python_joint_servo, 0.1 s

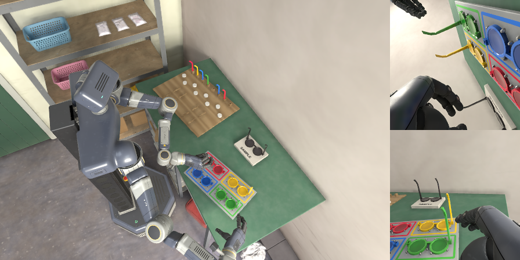R joints 79 70 -53 27 116 -102 -48, 412 -557 117, 8 75 -66, 96 12 24, 96, tips 15 -12 123, 21 106 124, 4 106 125, -13 107 122, -28 104 102. L joints -26 67 -92 81 -10 -88 16, 451 -217 126, 90 31 -29, -33 94 -2, 19, tips 15 -30 124, 24 -64 126, 6 -64 125, -10 -40 66, -21 -39 60. Torso joints 576. Base. Camera 176 -744 1274, 20 52 -83, 93 -36 0
right.servo_j([1.381, 1.220, -0.933, 0.464, 2.017, -1.777, -0.846])
right.gripper.move(0.096)
right.move_thumb(0.015, -0.012, 0.123)
right.move_index(0.021, 0.106, 0.124)
right.move_middle(0.004, 0.106, 0.125)
right.move_ring(-0.013, 0.107, 0.122)
right.move_little(-0.028, 0.104, 0.102)
left.servo_j([-0.447, 1.170, -1.606, 1.410, -0.179, -1.533, 0.286])
left.gripper.move(0.019)
left.move_thumb(0.015, -0.030, 0.124)
left.move_index(0.024, -0.064, 0.126)
left.move_middle(0.006, -0.064, 0.125)
left.move_ring(-0.010, -0.040, 0.066)
left.move_little(-0.021, -0.039, 0.060)
torso.move(0.576)
base.move(0.000, 0.000, 0.000)

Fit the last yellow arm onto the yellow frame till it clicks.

right.servo_j([1.380, 1.221, -0.934, 0.459, 2.017, -1.779, -0.850])
left.servo_j([-0.269, 1.199, -1.645, 1.569, -0.160, -1.514, 0.246])
left.move_index(0.024, -0.065, 0.126)
